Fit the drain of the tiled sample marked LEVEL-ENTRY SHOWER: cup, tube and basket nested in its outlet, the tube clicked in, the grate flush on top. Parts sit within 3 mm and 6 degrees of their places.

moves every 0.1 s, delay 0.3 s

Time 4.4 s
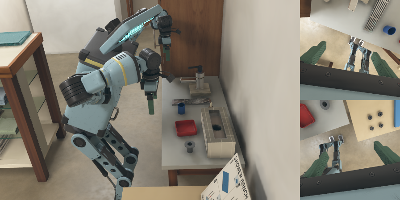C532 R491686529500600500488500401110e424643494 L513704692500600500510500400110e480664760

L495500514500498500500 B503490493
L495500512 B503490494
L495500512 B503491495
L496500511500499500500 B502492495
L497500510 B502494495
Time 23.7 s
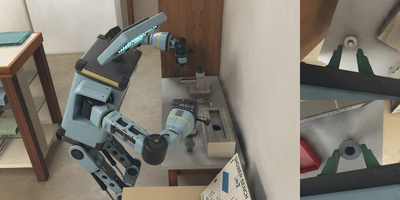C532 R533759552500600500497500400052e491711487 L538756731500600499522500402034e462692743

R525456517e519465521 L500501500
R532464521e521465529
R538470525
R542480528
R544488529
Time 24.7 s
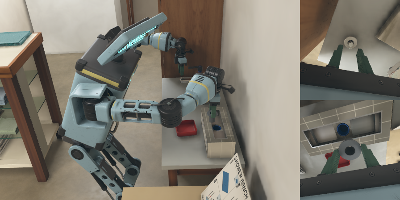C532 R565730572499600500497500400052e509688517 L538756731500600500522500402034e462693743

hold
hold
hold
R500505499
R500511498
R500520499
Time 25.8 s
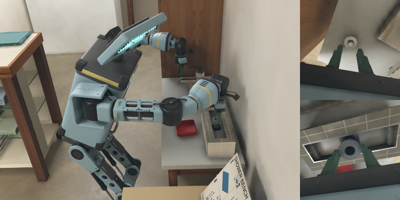C532 R571743575500600500497500400052e511694527 L538756731500600499522499402034e462693743

R500512500
R500510500
R500509500
R499513500
R499514500
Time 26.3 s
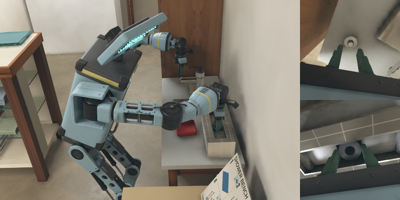C532 R571754574500600500497500400052e510699527 L538756731500600499522499402034e462693743

hold
hold
R500505500
R500499500
R500497500
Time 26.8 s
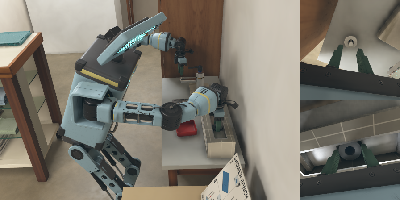C532 R571754575501600500497500400052e510700527 L538756731500600499522499402034e462692743

hold
hold
hold
R500498500 L500506500
R500500500500500500511 L500512499
L501517499
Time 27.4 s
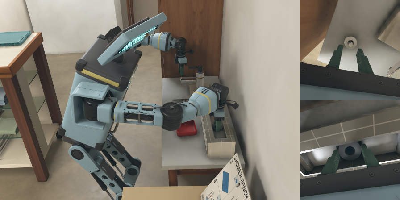C532 R571754575500600500497500400052e510700527 L538756731500600499522499402034e462693743

L501519499
L500516500
L500510500
L500505500
hold
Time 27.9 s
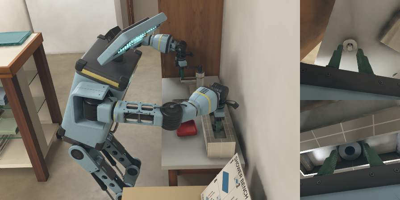C532 R571754574500600500497500400063e510699527 L538762730500600499522499402034e464692743

hold
L500499500500500500475
hold
L500500500
hold
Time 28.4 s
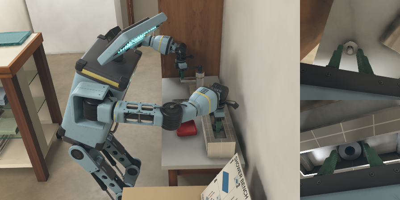C532 R571754575500600500497500400063e510699527 L538765730500600499522500402034e464692743

hold
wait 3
R500493500 L500492499
R499484500 L500483498
R498475497 L500470491
R495470493500500500540 L498461483500501499500
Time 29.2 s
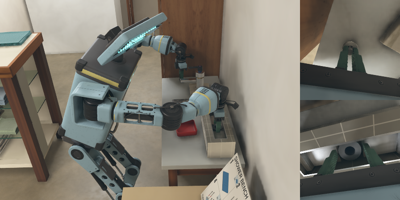C532 R571754574500600500497500400063e510700527 L538765730500600499522500403011e464692743

R486471482500501500540 L498459472501502499500
R477475472500501500538 L497464463501502500500
R472480465 L499471456500502500500
R470483464 L500476453500502499500
R470484463 L501480451500503499500
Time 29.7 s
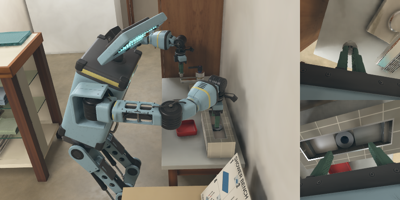C532 R566740570500600500496500400093e510694521 L537747721501600500520500402011e462692743

R469485463 L502483451499503500500
R469486463 L503486449499502500500
R469487463e475488459 L504488448500502499500e533483490
R470487463e474486463 L505490448500503499500e536479486
R472488466e473491466 L507490449500503499500
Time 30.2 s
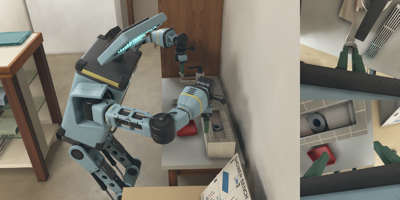C532 R549731551501600500496500400109e501691496 L537735695502600500516500401011e472688741

R479492474 L508493449
R487496484 L509494448499502499500
R494498493 L510495448499503499500
R498499498 L511496449499503499500e539482466
L512497449500502499500e537482464
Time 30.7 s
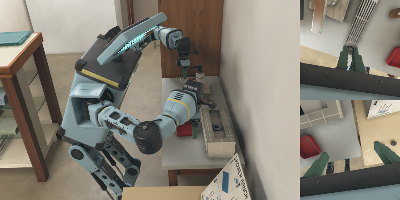C532 R535726534500600500496500400109e487687478 L539730667504600501512500401011e492678732

R500500500 L513497449500502499500e536486460
L514498449499503499500e533491459
L515500449500503499500e530491457
L517501449500502499500
L518501450500502499500
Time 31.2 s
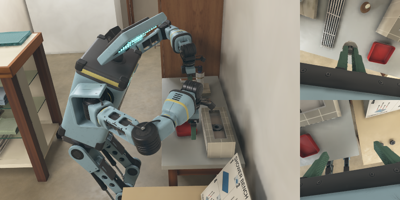C532 R534725533500600500496500400109e485687476 L545728639505600500507500400011e512669713

L518502451500503499500
L519504451500503499500
L521505451499502499500e515502451
L522505452499502498500
L523507453500503498500
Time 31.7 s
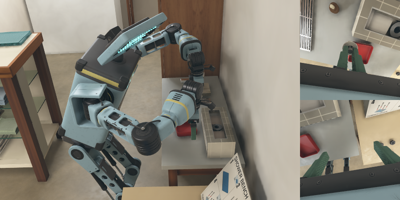C532 R534725533500600500496500400109e485687476 L553729611506600500502500400011e526667687

L524508453500503499500
L525512456500502499500
L524514461500502498500
L518515473
L511513485
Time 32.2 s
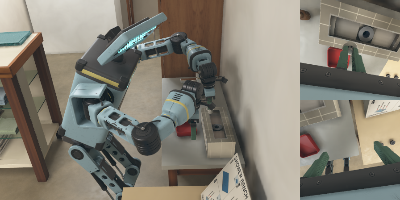C532 R534725533500600500496500400109e485687476 L564733585507600500498500400011e531670659

L505508495
hold
L501499501
hold
L500501500
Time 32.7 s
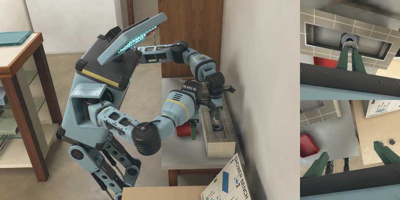C532 R534725533500600500496500400109e485687476 L570739574509600500497500400011e531677643

L500507501499500501500
L500512501
L500515501
L500515500
L500511500500501501500
